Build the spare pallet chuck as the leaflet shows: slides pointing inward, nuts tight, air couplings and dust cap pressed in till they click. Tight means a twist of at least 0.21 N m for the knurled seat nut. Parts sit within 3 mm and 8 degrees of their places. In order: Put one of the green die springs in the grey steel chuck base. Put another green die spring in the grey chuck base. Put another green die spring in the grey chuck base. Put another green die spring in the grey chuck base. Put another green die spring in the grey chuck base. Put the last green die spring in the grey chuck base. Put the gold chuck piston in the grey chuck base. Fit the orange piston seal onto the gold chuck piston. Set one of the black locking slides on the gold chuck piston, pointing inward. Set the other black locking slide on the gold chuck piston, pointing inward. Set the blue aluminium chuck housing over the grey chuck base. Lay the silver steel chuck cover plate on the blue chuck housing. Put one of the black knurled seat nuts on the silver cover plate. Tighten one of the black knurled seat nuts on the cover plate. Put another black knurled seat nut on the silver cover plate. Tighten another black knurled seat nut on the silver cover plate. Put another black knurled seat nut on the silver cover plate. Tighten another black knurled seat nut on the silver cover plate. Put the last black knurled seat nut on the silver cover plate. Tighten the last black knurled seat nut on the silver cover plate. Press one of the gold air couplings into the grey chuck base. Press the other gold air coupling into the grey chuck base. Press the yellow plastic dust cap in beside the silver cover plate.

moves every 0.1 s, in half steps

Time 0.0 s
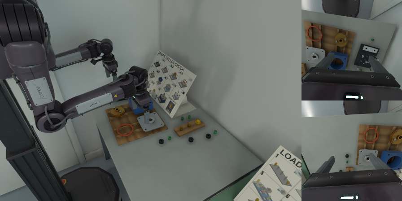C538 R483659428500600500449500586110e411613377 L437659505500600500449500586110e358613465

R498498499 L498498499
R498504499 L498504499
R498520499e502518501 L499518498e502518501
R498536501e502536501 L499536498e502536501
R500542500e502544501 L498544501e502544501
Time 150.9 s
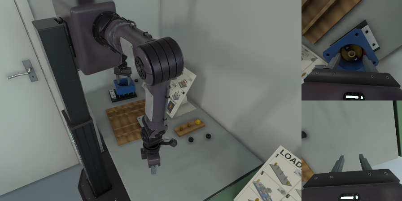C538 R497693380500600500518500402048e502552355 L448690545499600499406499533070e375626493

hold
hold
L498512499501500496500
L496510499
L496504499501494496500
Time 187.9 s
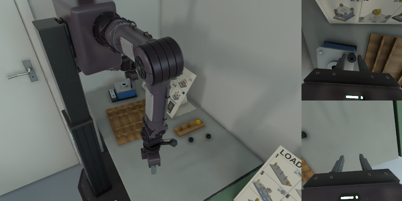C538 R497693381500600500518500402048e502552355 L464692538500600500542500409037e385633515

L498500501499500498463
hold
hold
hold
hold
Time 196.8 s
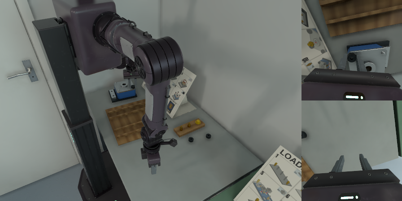C538 R497693381500600500518500402048e502552355 L464692538500600500400500496027e380631507

L498498501500600500500
L498498501500600500500
L498498501500600500500
L498498501499600498500
L498498501499600498500
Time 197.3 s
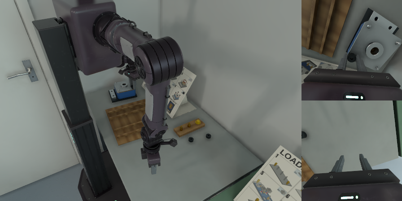C538 R497693381500600500518500402048e502552355 L464692538500600500440500580027e380631504

L498498501499600498500
L498498501500600500500
L498498501500600500500
L498498501499600498500
L498498501499600498500
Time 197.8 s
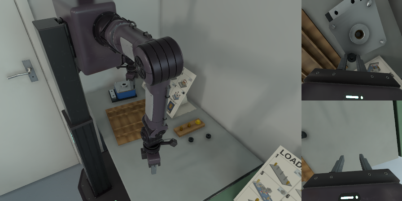C538 R497693381500600500518500402048e502552355 L464692538500600500523500597027e383631502

L496498501499600498500
L496498501500600500500
L498498501500600500500
L498498501500592500510
L499498502500558500500
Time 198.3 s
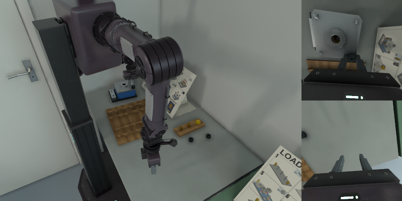C538 R497693381500600500518500402048e502552355 L464692538500600499593500537027e388632501

hold
hold
hold
L496498501
L496500499500500500500
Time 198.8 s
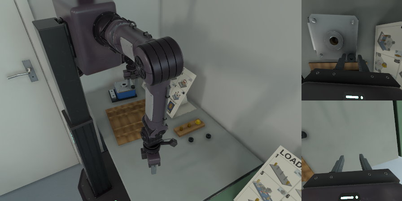C538 R497693381500600500518500402048e502552355 L464692538500600499596500530037e389633500

hold
hold
hold
L498498501500456500500
L498498501500412500500
L498500501500400500500
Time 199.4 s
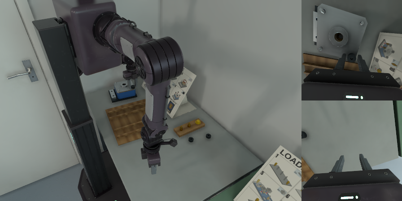C538 R497693381500600500518500402048e502552355 L464692538500600499581501559037e386632500

L498500501500398500500
L498500501500398500500
L498498501502400499500
L498498501502400499500
L498500501500398500500
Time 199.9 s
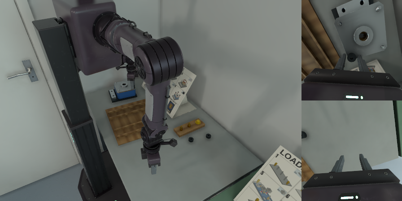C538 R497693381500600500518500402048e502552355 L464692538500600500496500600037e381631503

L496500501500398500500
L496500501500400500500
L498500501500400500500
L498498501500400500500
L498498501500400500500
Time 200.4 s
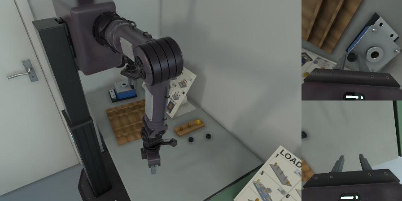C538 R497693381500600500518500402048e502552355 L464692538500600500420500560037e380631505

L498500501500398500500
L498500501500398500500
L498500501500400500500
L498500501500400500500
L498498501500400500500e503502510
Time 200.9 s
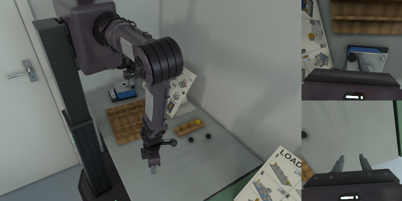C538 R497693381500600500518500402048e502552355 L464692538500600499406500467037e381631508

L498498501500400500500
L498500501500398500500
L498500501500398500500
L496500501500406500500
L496500501500444500500
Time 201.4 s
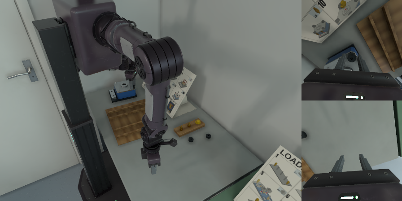C538 R497693381500600500518500402048e502552355 L463692538500600499483499401037e383632511

L498498501500482500500
hold
L498500501500500500463
hold
hold
L498500501500502500500
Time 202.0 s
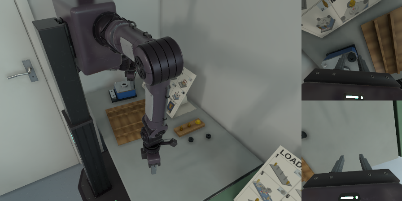C538 R497693381500600500518500402048e502552355 L464692538500600499491499400037e384633512

hold
hold
hold
hold
L498498501500544500500
L498498501502588499500
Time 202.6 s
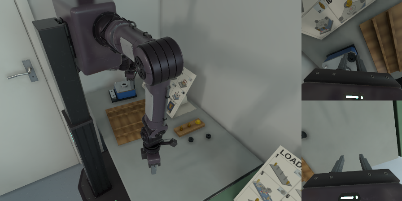C538 R497693381500600500518500402048e502552355 L464692538500600499477499403026e383632512

L498498501499602498500
L498498501499602498500
L498498501500602500500
L498498501502602499500
L498498501499602498500
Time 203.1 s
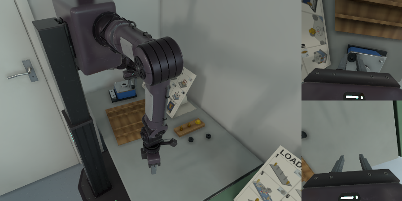C538 R497693381500600500518500402048e502552355 L464692538500600500406500466026e380631508

L498498501500602500500
L498498501500602500500
L498498501499602498500
L498498501499602498500
L498498501500602500500
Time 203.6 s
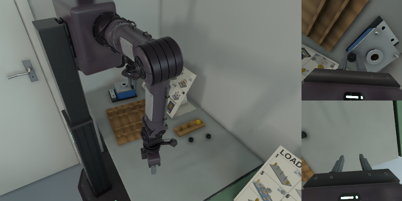C538 R497693381500600500518500402048e502552355 L464692538500600500414500552026e380631504

L498498501500602500500
L498498501500602500500
L498498501500602500500
L498498501499602498500
L498498501499602498500
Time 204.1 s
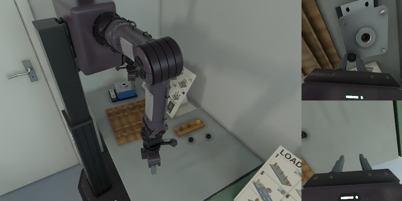C538 R497693381500600500518500402048e502552355 L464692538500600500496500600026e382631502

L498498501500602500500
L498498501500602500500
L498498501500602500500
L498498501500602500500
L498498501499594498511
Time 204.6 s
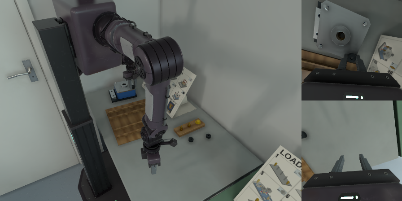C538 R497693381500600500518500402048e502552355 L464692538500600500582500558026e387632501

L498498501499558498500
hold
L496498501500502500500
hold
hold
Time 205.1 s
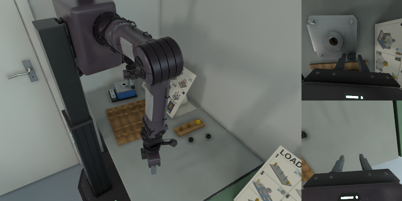C538 R497693381500600500518500402048e502552355 L464692538500600499597500525037e389633500

L496500501500484500500
L496500501500464500500
L496500501500436500500
L498498501500414500500
L500498500500404500500
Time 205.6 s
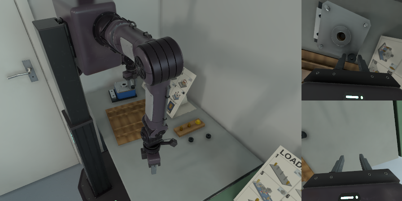C538 R497693381500600500518500402048e502552355 L463692538500600499575500566037e386632500

L498500501500402500500
L498500501500402500500
L498498501500402500500
L496498501500404500500
L496500501500404500500
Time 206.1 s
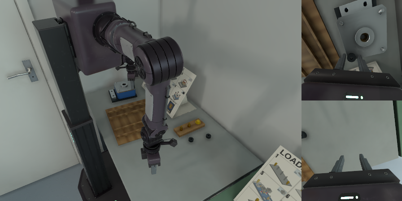C538 R497693381500600500518500402048e502552355 L463692538500600499490501599037e382631502

L498500501500402500500
L498500501500402500500
L498500501500402500500
L498500501500402500500
L498498501500404500500
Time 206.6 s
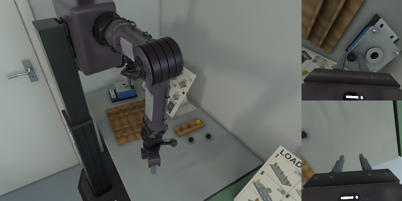C538 R497693381500600500518500402048e502552355 L463692538500600500418500557037e380631504

L498498501500404500500
L498500501500402500500
L498500501500402500500
L498500501500402500500
L498500501500402500500
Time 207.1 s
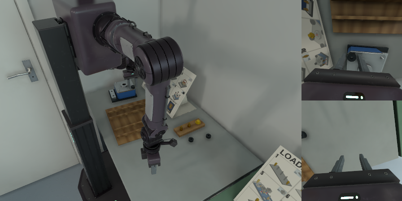C538 R497693381500600500518500402048e502552355 L463692538500600500409500458037e380631508

L496500501500404500500e507502510
L498498501500404500500
L498498501500402500500
L498500501500410500500
L498500501500446500500
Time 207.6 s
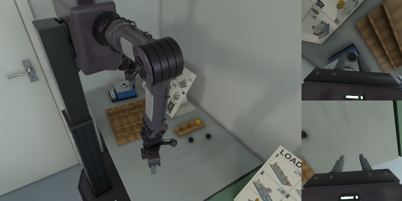C538 R497693381500600500518500402048e502552355 L463692538500600500479500402037e383632512

L498500501500482500500
hold
L498498501500500500463
hold
hold
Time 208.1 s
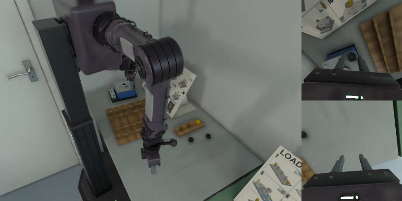C538 R497693381500600500518500402048e502552355 L463692538500600500487500401037e384632513

hold
L496500501
hold
hold
hold
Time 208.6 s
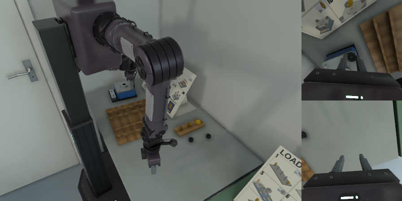C538 R497693381500600500518500402048e502552355 L463692538500600500487500401027e384632512

L497500503500544500500
L497500503500590500500
L497500503500604500500
L496500501500604500500
L496500501500604500500
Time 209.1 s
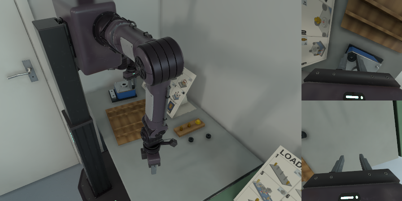C538 R497693381500600500518500402048e502552355 L463692538500600500424500435027e381631509

L496500501499606498500
L496500501499606498500
L496500501500606500500
L496500499500606500500
L496500499500598500500
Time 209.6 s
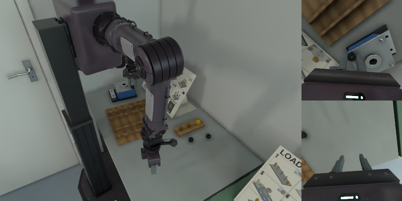C538 R497693381500600500518500402048e502552355 L464692538500600500407501536025e380631505

L496500499500564500500
hold
hold
hold
L494500500500546500500
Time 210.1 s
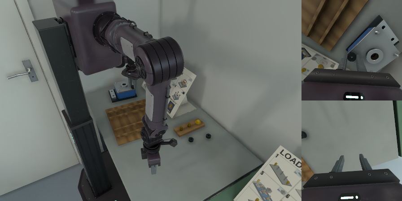C538 R497693381500600500518500402048e502552355 L464692538501600500415501552026e380630504

L494500500500582500500
L494500502501560502500
hold
hold
L496500501500502500510
hold
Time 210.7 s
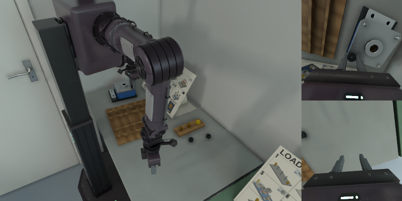C538 R497693381500600500518500402048e502552355 L464692538500600500441500581027e380630503

hold
hold
hold
hold
hold
hold
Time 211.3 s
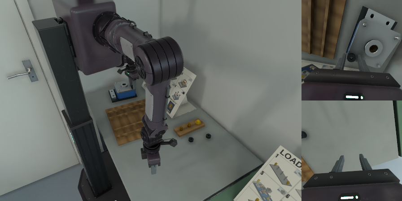C538 R497693381500600500518500402048e502552355 L463692538500600500442500581037e380630504

L498498501500500500463
hold
hold
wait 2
L497500503
hold
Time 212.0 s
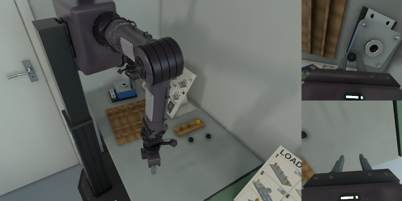C538 R497693381500600500518500402048e502552355 L464692538500600500442500581027e380630504

hold
hold
hold
L497500503500542500500
L497500503500586500500
L496500501500602500500
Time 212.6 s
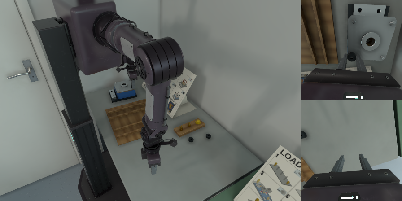C538 R497693381500600500518500402048e502552355 L464692538500600500479500598027e381631503

L494500502500598500500
L494500502500562500500
L497500503500524500500
hold
hold
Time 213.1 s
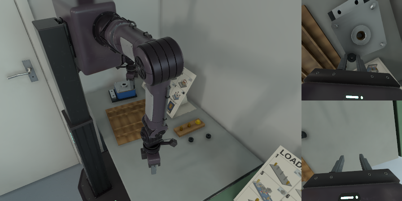C538 R497693381500600500518500402048e502552355 L463692538500600499516501599027e382631501

L499500502500500500510
hold
hold
hold
hold
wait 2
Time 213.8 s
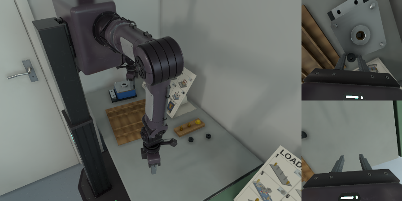C538 R497693381500600500518500402048e502552355 L463692538500600499516501599037e383631502

hold
L498488501
L496478501499502498500e507500488
L496480499499510498500e506500486
L496486499500518500500e506500492
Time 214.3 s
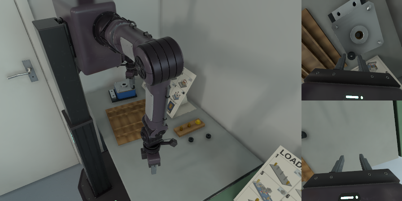C538 R497693381500600500518500402048e502552355 L463689538500600499520500598037e383631499

L496484499500524500500e509500489
L494480500500528500500e508500483
L489478499500528500500e505498482
L485480498500524500500e500494479
L474482495500518500500e491490476
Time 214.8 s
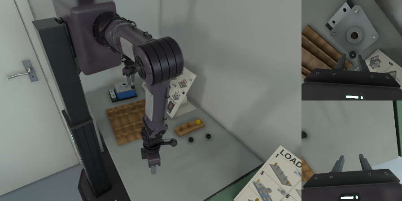C538 R497693381500600500518500402048e502552355 L461683537500600500543500590037e385630495

L464484491500510500500e482484472
L458488491500496500500e472480475
L456492490500484500500e465478479
L454496490500476500500
L454500490500470500500
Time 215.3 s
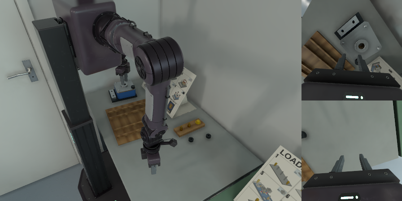C538 R497693381500600500518500402048e502552355 L449681534500600500534500594037e377624488

L454506490500472500500
L456512492500476500500
L471516494500484500500
L487518497500490500500
L494512500
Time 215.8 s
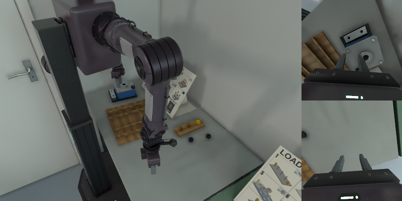C538 R497693381500600500518500402048e502552355 L442684532500600500518500598037e367619488

hold
hold
hold
R498494501 L498496501
R498482501e500484500 L499484502e502484499
R498466501e502468499 L499466502e500466500
